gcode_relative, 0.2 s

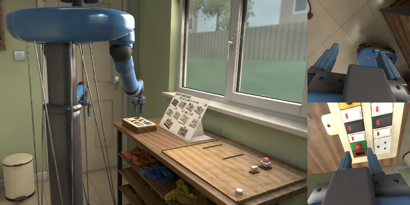R 668 -65 102, 1 0 -100, -77 64 0, 39. L 535 350 76, 0 0 -100, 0 -100 0, 94. Base. Camera -1106 -829 548, 92 33 -18, 34 -94 2

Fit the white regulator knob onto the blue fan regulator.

T1 G91 G1 X0.1 Y0.0 Z3.0
